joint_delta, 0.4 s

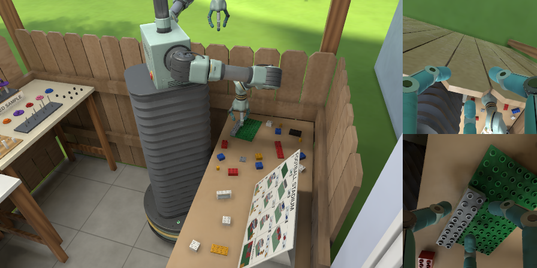R joints 80 19 -123 109 -134 72 -54, 379 -72 53, 0 0 -100, 70 -72 0, 57, tips 0 -36 146, 32 19 146, -32 19 147. L joints 110 54 -75 116 -123 146 20, 384 271 479, 0 0 -100, 99 17 0, 59, tips 0 38 147, 33 -19 147, -33 -19 147. Torso joints 484. Base. Camera -189 -1223 1014, 21 74 -64, 95 -32 -5

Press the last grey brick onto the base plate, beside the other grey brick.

R495497503502495498507491t500504500i496497500m504497500 L500500500500500500500501t500500500i500500500m500500500 B500500500
